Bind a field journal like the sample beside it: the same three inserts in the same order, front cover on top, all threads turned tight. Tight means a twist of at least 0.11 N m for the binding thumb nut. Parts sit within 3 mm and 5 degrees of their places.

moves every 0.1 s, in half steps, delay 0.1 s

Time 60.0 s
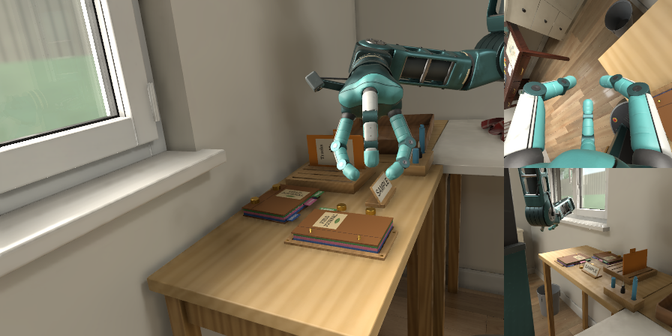C517 R532544380481577439523564573043t500470652i526515653m474515653e612518436

Rt500496501i503502501m497502501
Rt500482505i515509504m485509504
Rt500465504i532518503m468518503
Rt500454500i537521500m463521500
Rt500465496i534519496m466519496
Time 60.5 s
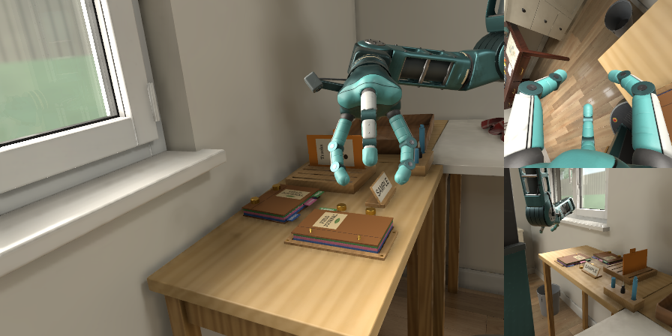C517 R532545380481577439523564573091t500445657i546527657m454527657e612518436

Rt500479496
Rt500490497
hold
hold
R500500502502500502500t500501500
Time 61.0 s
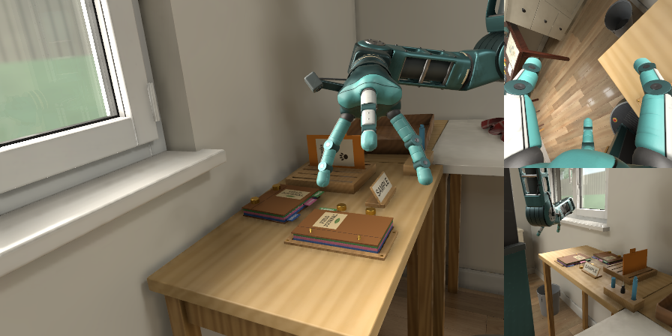C517 R532545380481577439523564573148t500415653i573542653m427542653e612518436

R494506509508498510500t500512500i495497500m505497500
R485514517517496517500t500513500i490494500m510494500
R476522528525494529500t500511500
R469526535533492539500t500507499i491495499m509495499
R468528541539488544500t500505499i491495499m509495499
